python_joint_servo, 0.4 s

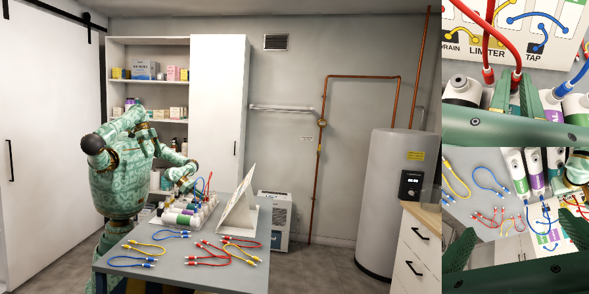R joints 139 53 -74 126 -118 135 -154, 369 -216 360, 42 -1 -91, 0 100 -1, 110. L joints 81 4 -86 99 50 -118 -54, 573 -53 111, 87 0 -49, 0 -100 0, 13. Torso joints 273. Base. Camera 1085 -1408 642, -29 94 -17, 95 30 4
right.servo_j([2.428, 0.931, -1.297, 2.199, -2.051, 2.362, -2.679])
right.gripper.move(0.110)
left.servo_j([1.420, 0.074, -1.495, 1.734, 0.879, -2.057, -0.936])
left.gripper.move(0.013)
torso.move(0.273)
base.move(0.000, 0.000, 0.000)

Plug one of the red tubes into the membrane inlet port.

right.servo_j([2.427, 0.931, -1.299, 2.195, -2.053, 2.360, -2.683])
left.servo_j([1.403, 0.075, -1.524, 1.713, 0.843, -2.015, -0.936])
left.gripper.move(0.000)
